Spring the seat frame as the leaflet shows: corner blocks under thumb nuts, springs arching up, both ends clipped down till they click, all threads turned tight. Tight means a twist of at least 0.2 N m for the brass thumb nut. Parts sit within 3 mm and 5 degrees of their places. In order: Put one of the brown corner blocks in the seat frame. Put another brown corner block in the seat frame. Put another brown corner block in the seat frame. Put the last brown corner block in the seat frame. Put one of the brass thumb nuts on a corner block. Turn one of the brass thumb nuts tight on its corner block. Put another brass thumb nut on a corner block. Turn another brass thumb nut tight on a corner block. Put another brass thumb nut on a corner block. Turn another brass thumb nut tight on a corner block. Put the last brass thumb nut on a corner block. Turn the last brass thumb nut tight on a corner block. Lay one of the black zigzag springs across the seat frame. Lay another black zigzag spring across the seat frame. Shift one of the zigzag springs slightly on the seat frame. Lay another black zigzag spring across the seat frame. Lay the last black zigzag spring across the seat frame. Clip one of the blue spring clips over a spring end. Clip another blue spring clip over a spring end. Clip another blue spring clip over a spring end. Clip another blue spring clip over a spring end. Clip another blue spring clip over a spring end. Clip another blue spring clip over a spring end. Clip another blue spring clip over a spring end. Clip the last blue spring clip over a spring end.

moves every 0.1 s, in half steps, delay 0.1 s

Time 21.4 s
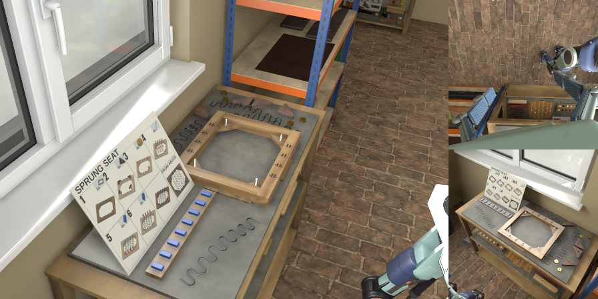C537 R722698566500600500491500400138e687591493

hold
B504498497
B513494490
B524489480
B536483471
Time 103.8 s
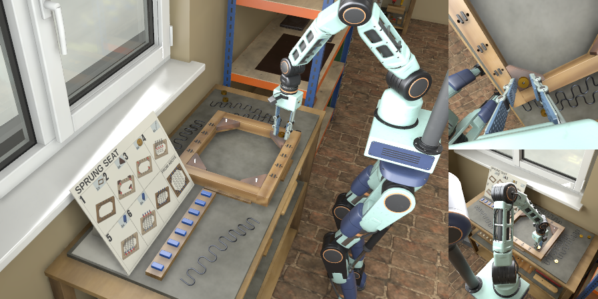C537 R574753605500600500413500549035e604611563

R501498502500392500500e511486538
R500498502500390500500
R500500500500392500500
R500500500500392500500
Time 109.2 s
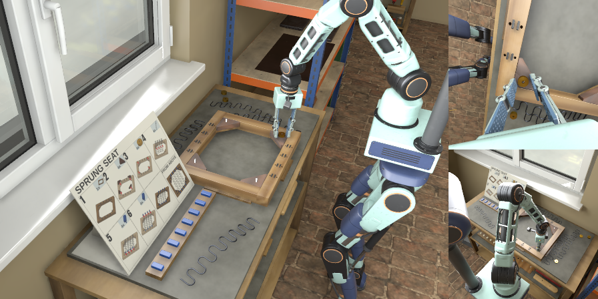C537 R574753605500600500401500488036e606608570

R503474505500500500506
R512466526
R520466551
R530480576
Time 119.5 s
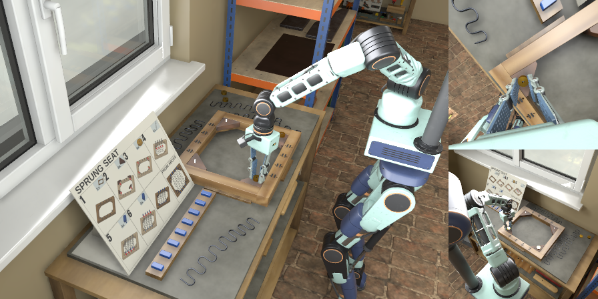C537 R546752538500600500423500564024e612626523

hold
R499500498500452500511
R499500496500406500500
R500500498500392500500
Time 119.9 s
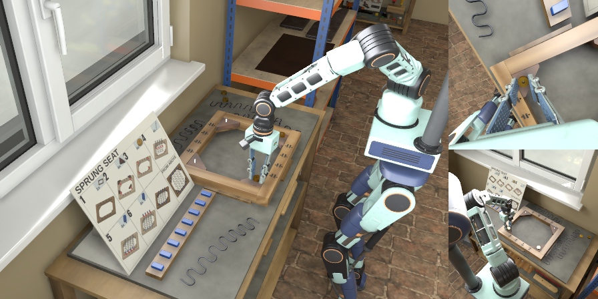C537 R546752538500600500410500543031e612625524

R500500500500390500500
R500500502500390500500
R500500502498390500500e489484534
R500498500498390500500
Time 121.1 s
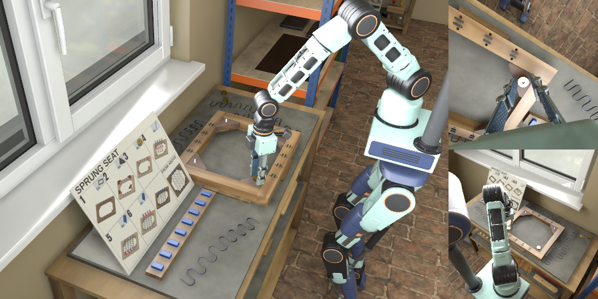C537 R546752538500600500556500417035e603616551

R500500502500392500500
R500500500500392500500
R500500500500390500500
R500500500500392500500
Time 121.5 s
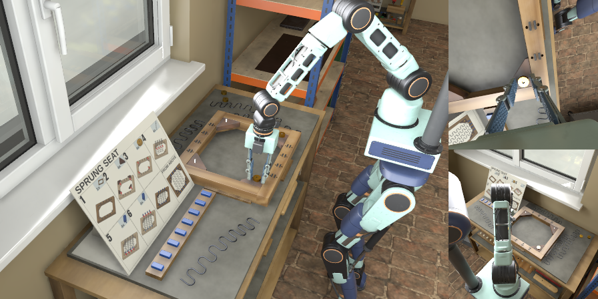C537 R546752538500600500597500477035e601616557

R500500500500392498500
R500500500500390498500
R500500502498392500500
R501502502498394500500e489506534
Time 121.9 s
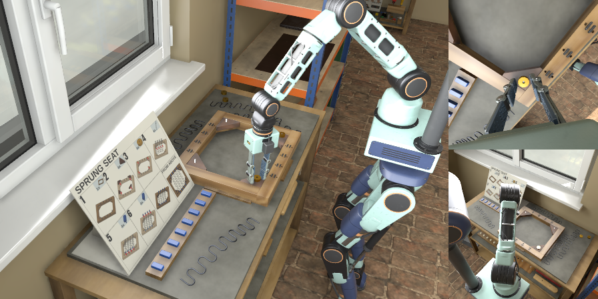C537 R546752538501600500576500565035e597617568

R500502500500408500485
R500500498500484500500
R500500500500566500500
R500500498500604500500
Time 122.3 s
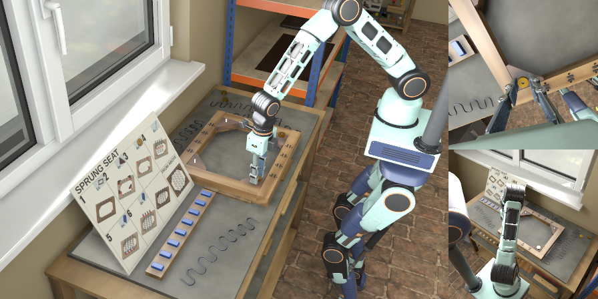C537 R546752538501600500566500575025e597617569

R500500500500610500500
R500500500500608500500
R500500498500610500495
R500498498502610500500
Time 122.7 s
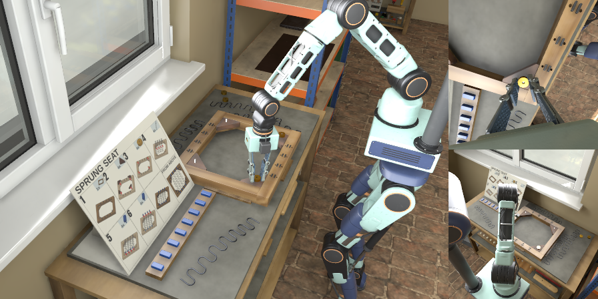C537 R546753538501600499600499501024e599616561

R499498498502610500500e516498454
R499498498500610500500
R499498498500608500500
R499498498500608500500
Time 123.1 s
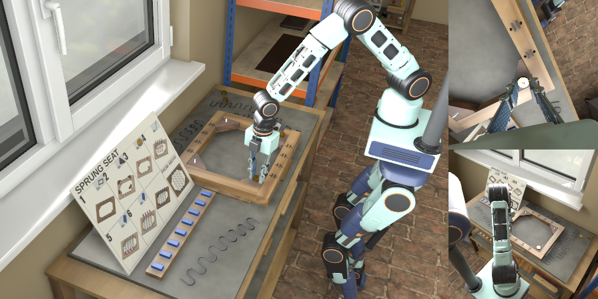C537 R546753538501600500575499433024e602616555

R499498498500608500500
R499498498500610500500e515506456
R499498498500610500500
R499498498500608500500
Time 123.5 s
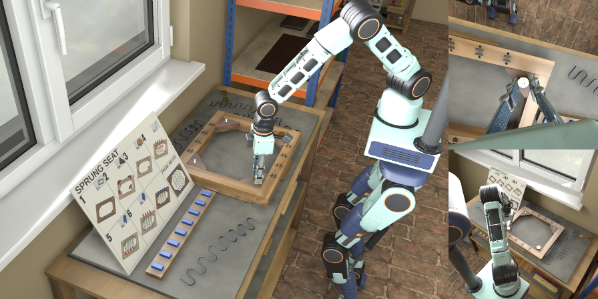C537 R546753538501600500491500400024e605617544

R498498500500610500500
R498498500502610500500
R498498500502608500500
R498498500500610500500e515518456
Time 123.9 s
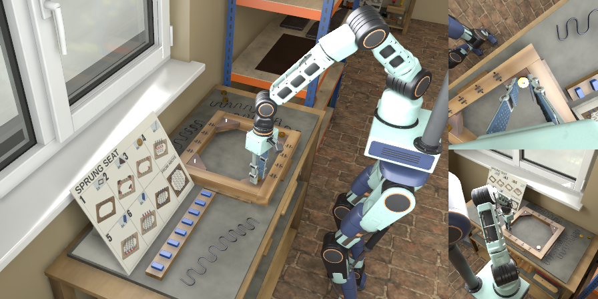C537 R546753538501600500427500432024e607619538

R498498500500610500500
R499498498502610499500
R500498498502610499500
R500500498502608500500
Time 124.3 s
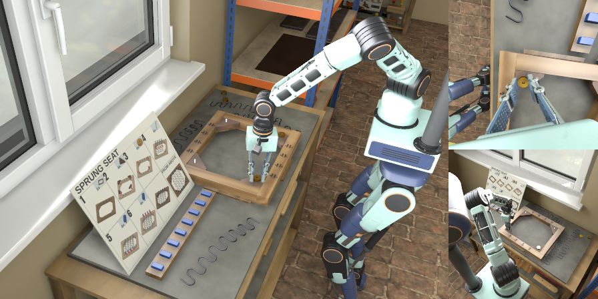C537 R546753538501600500402501520024e611624527

R500500498500600500500
R500498498500562500500
R500498498500522500500
hold
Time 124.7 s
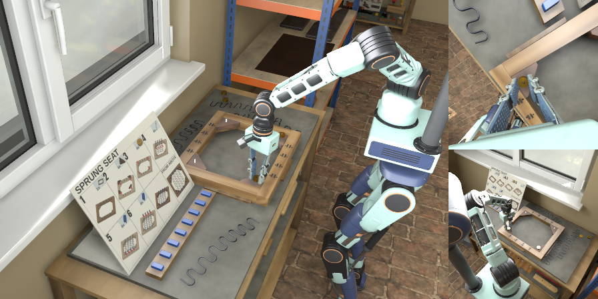C537 R546753538500600500423500563024e612626523

hold
R500498498500452500511
R500500498500406500500e492482525
R502500500500388500500
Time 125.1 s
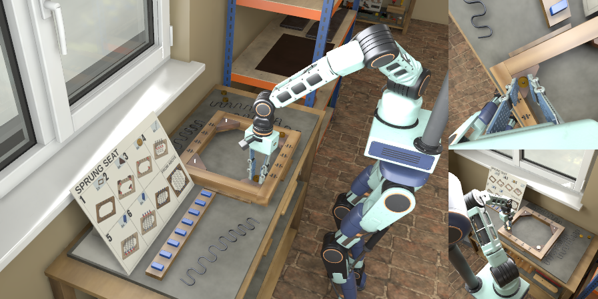C537 R546752537500600500410500544029e612626524

R501502502500388500500
R501500502500390500500
R502500500500392500500
R500500500498390500500
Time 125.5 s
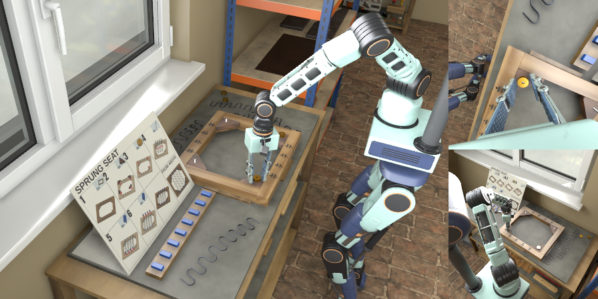C537 R546753538500600500412500452035e608620534

R500500502498392500500e487488534
R500498502500392500500
R502500499500388500500
R500500500500390500500
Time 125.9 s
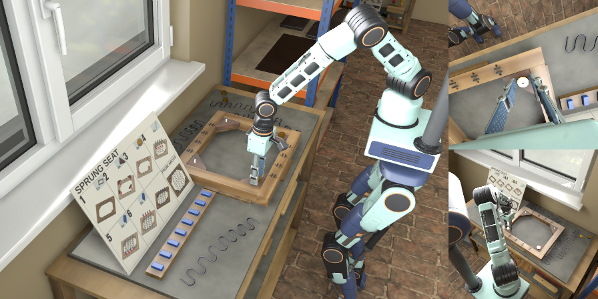C537 R546753538501600500467500406035e606618540

R500500502500392500500
R500500500500392500500
R500500500500392500500
R500500502498392500500
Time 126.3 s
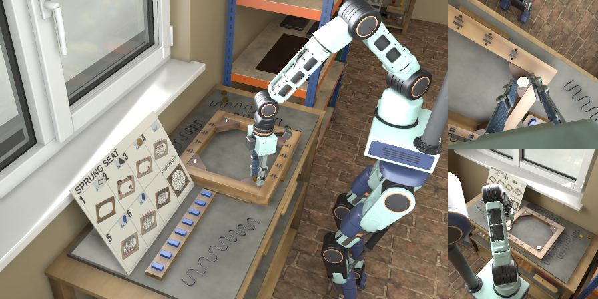C537 R546753538500600500548500412035e603616548

R500500502498392500500
R500500502500390500500
R500500500500390500500
R500500500500392500500e490502531
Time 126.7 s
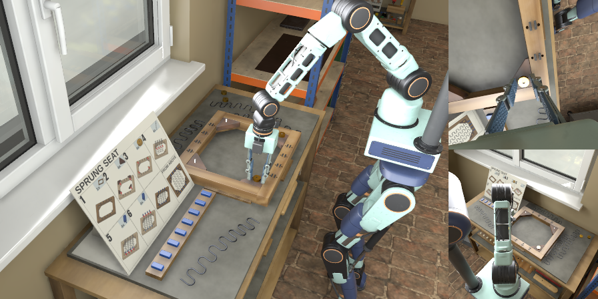C537 R546753538500600500597500477035e601616557

R500500500500392500500
R502500499500390500500
R500500500500390500500
R500500502500392500500
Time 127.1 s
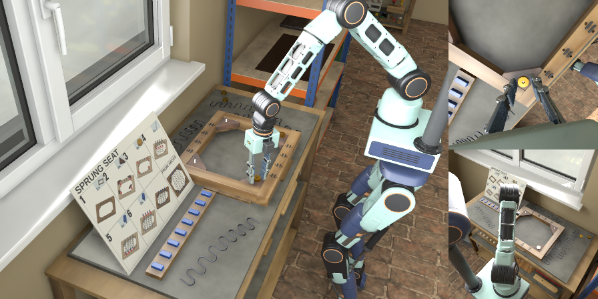C537 R546752538500600500583500556035e598617565

R500502502500406500485
R500502500500486500500
R500500498498568500500
R500498500500604500500
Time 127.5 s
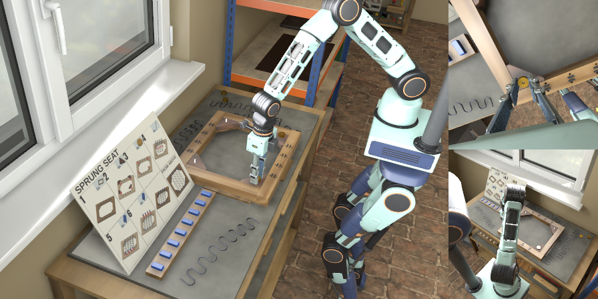C537 R546753538500600500566500575025e597618569

R500498500500610500500e513492456
R500498500500610500495
R500498500500610500500
R500498498500608500500
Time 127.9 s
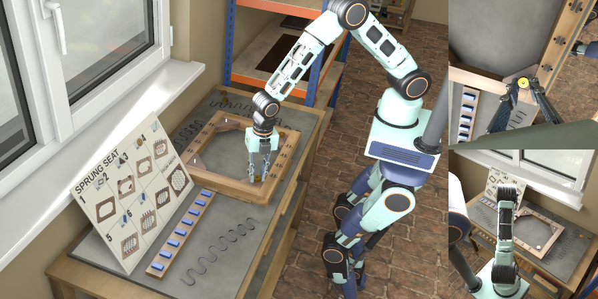C537 R546753538500600499599500511024e599616563

R499498498500608500500
R499498498500610500500
R499498498500608500500e515502456
R499498498500608498500
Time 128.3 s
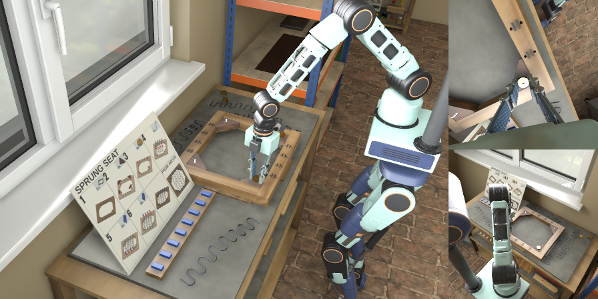C537 R546753538500600500568500427024e602616552

R499498498500610498500
R499498498500608500500
R499498498502608500500
R499498498502610500500
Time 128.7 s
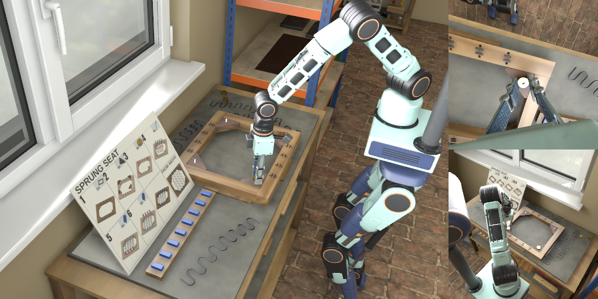C537 R546753538501600500492500400024e605618544

R498498500500610500500
R498496500500610500500e515510456
R498498500502608500500
R499498498502608500500
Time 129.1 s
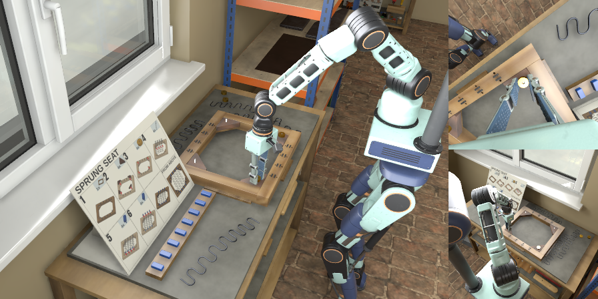C537 R546753538501600499427500432024e607619538

R499498498502610500500
R500498498502610500500
R500498498502608499500
R500498498500608498500
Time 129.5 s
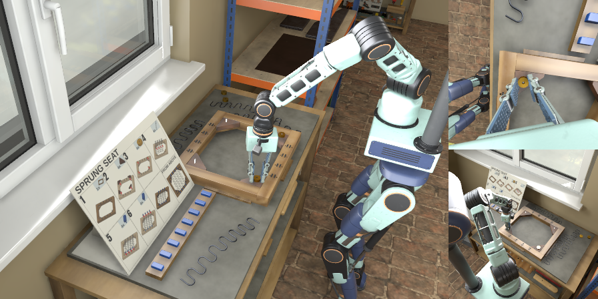C537 R546753538500600500402500518024e610624527

R500498498500602500500e515522465
R500496498500564500500
hold
hold
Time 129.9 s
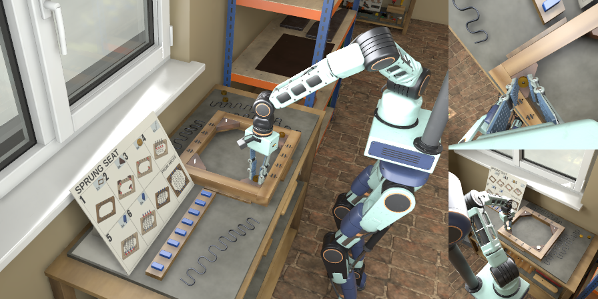C537 R546753538500600500422500563024e612627523

hold
R502496499500452500511
R502496499500406500500
R502498499500390500500
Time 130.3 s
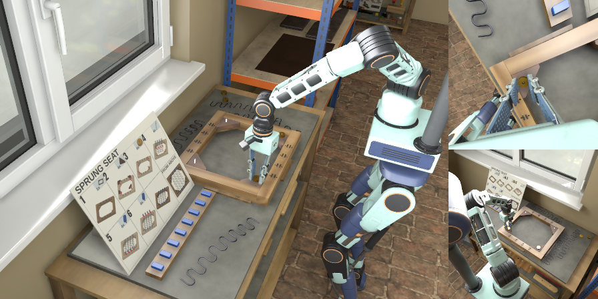C537 R546753538500600500410500543026e612626524

R501500502500390500500
R500500502500390500500
R500500502500390500500e487484534
R500500500500392500500
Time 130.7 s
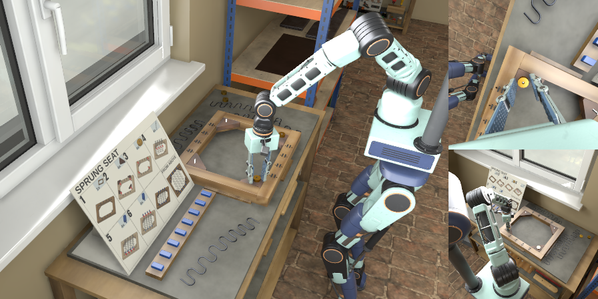C537 R546753538500600500412500452035e608620534

R502500500500390500500
R500500502498392500500
R500500502498390500500
R500500502500392500500
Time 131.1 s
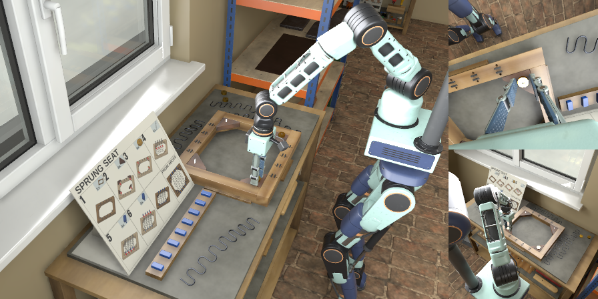C537 R546753538500600500478500403035e605618543

R500498500500392500500e490494531
R500500500500390500500
R500500500500390500500
R500500502500392500500
